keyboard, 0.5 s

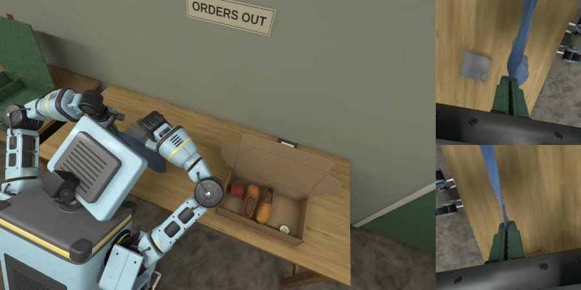R -201 759 549, -3 98 20, 36 -17 92, 2. L -429 763 637, 6 99 16, -35 17 -92, 3. Base. Camera 1071, 5 79 61, 100 -6 0

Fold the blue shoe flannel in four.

R> a4 f23 s7 x2 L> a2 f27 s7 x3
